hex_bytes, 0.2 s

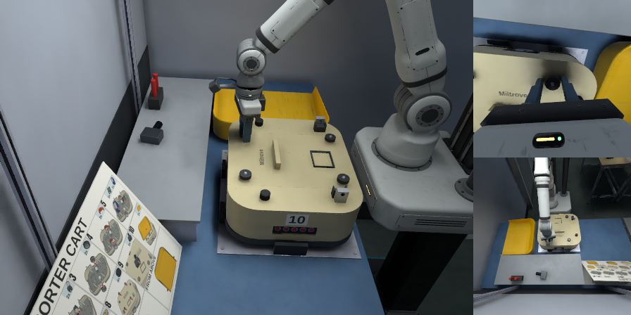R 57 612 865, 0 100 0, -18 -1 98, 38. Base. Camera 769, 4 63 78, 100 -6 0

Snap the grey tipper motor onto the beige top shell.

8047FF785800800800A6E800800800
